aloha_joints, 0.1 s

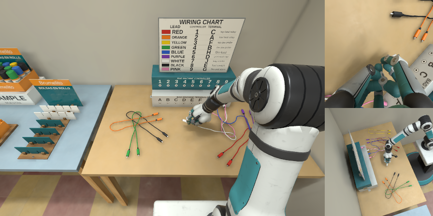R joints 8 18 117 30 42 -22, 556 19 906, 16 32 -93, 98 -16 11, 18, tips 0 24 107, 17 -2 147, 13 13 147, 4 -8 127, 23 9 81. Torso joints 608. Base. Head 0 45. Camera 23 187 1557, 71 0 -71, 0 -100 0
[0.135, 0.311, 2.045, 0.532, 0.735, -0.380, 0.11, 0.000, 0.024, 0.107, 0.017, -0.002, 0.147, 0.013, 0.013, 0.147, 0.004, -0.008, 0.127, 0.023, 0.009, 0.081, 0.608, 0.000, 0.000, 0.000, 0.001, 0.785]

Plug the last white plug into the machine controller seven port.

[0.127, 0.295, 2.043, 0.514, 0.677, -0.166, 0.16, 0.000, 0.028, 0.100, 0.015, 0.004, 0.145, 0.015, 0.007, 0.145, 0.010, -0.014, 0.116, 0.020, 0.007, 0.093, 0.608, 0.000, 0.000, 0.000, 0.001, 0.785]
